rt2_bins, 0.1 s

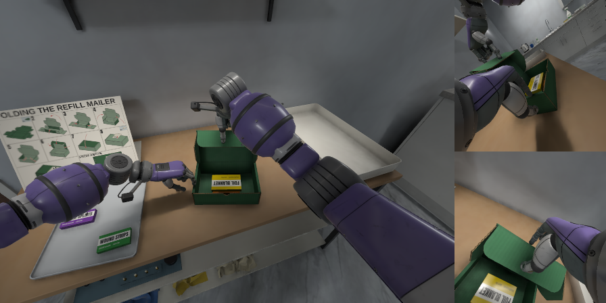R 606 14 208, 0 0 -100, 100 1 0, 30, tips 15 16 124, 15 78 126, 7 43 74, -10 40 66. L 484 136 76, 14 -38 -92, -32 86 -40, 14, tips 15 -26 124, 15 -67 126, 6 -43 74, -10 -40 66. Base. Head 0 42. Camera 100 -1 580, 74 0 -67, 0 -100 0

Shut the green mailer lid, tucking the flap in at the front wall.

0 127 128 128 128 126 128 176 128 128 128 128 128 128 128 128 128 128 128 128 128 128 128 128 128 128 254 128 128 128 128 128 128 128 128 128 128 128 128 128 128 128 128 128
